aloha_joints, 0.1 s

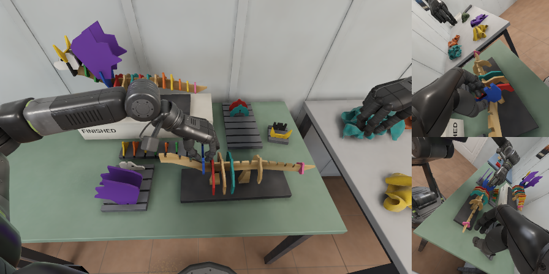R joints 102 49 -97 64 136 -95 -89, 493 -297 1067, -2 5 -100, -29 96 5, 13, tips 15 33 124, 24 61 126, 6 61 125, -10 40 66, -22 39 60. L joints 79 56 -81 121 90 -52 -11, 385 105 974, 2 -7 -100, -30 95 -7, 10, tips 15 -34 124, 24 -59 125, 7 -59 125, -10 -43 57, -22 -41 51. Torso joints 311. Base. Head 14 46. Camera 84 19 1401, 65 16 -74, 24 -97 -1
[1.374, 0.986, -1.406, 2.114, 1.579, -0.903, -0.193, 0.11, 0.015, -0.034, 0.124, 0.024, -0.059, 0.125, 0.007, -0.059, 0.125, -0.010, -0.043, 0.057, -0.022, -0.041, 0.051, 1.785, 0.860, -1.684, 1.116, 2.369, -1.659, -1.549, 0.13, 0.015, 0.033, 0.124, 0.024, 0.061, 0.126, 0.006, 0.061, 0.125, -0.010, 0.040, 0.066, -0.022, 0.039, 0.060, 0.311, 0.000, 0.000, 0.000, 0.240, 0.811]

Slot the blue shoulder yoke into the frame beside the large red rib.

[1.398, 0.955, -1.397, 2.103, 1.590, -0.935, -0.177, 0.12, 0.015, -0.033, 0.124, 0.025, -0.060, 0.125, 0.007, -0.060, 0.125, -0.010, -0.041, 0.062, -0.021, -0.040, 0.055, 1.785, 0.860, -1.685, 1.115, 2.369, -1.659, -1.549, 0.14, 0.015, 0.033, 0.124, 0.024, 0.061, 0.126, 0.006, 0.061, 0.125, -0.010, 0.040, 0.066, -0.021, 0.039, 0.059, 0.311, 0.000, 0.000, 0.000, 0.240, 0.811]
